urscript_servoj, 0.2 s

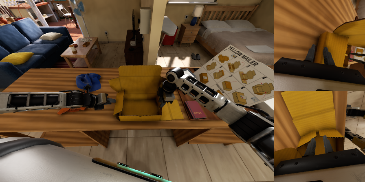R joints 53 18 -65 83 61 -94 131, 442 -52 876, -9 8 -99, -96 -26 6, 26. L joints 31 79 -73 125 27 -27 96, 376 243 879, 55 -36 -75, 21 -81 55, 28. Torso joints 479. Base. Head 14 50. Camera 112 19 1349, 63 15 -76, 24 -97 0
servoj([0.9265, 0.3182, -1.1417, 1.4532, 1.0641, -1.6443, 2.2872]) # right
rq_move(195) # right
servoj([0.5443, 1.3747, -1.2693, 2.1808, 0.4769, -0.4769, 1.6826]) # left
rq_move(191) # left
set_torso([0.479])
set_base([0.000, 0.000, 0.0000])
set_head([0.2423, 0.8704])

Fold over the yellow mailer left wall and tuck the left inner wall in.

servoj([0.9153, 0.3160, -1.1493, 1.4386, 1.0599, -1.6307, 2.2787]) # right
rq_move(187) # right
servoj([0.5560, 1.3189, -1.2494, 2.1962, 0.4821, -0.5186, 1.7063]) # left
rq_move(192) # left
set_torso([0.478])
set_base([0.000, 0.000, -0.0004])
set_head([0.2399, 0.8687])
